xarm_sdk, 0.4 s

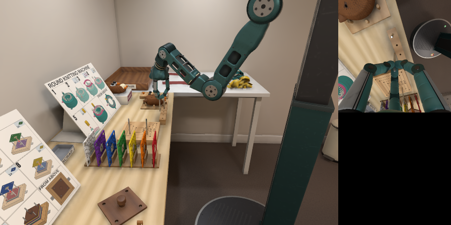R 519 -6 128, 0 0 -100, -92 40 0, 1, tips 0 -9 151, 7 4 152, -8 5 151. Base. Camera -50 853 503, 47 -78 -41, -86 -51 -1
arm.set_servo_cartesian([519.3, -5.7, 128.1, -179.8, 0.2, -113.3])
arm.set_gripper_position(6)
arm.move_thumb(0.0, -8.7, 151.4)
arm.move_index(7.4, 4.3, 151.6)
arm.move_middle(-8.0, 4.6, 151.5)
base.move(0.0, 0.0, 0.0)

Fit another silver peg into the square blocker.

arm.set_servo_cartesian([537.7, 87.3, 127.4, -180.0, 0.1, -113.3])
arm.set_gripper_position(0)
arm.move_thumb(0.0, -2.1, 148.1)
arm.move_index(-2.0, -1.1, 146.1)
arm.move_middle(2.2, -0.9, 145.2)
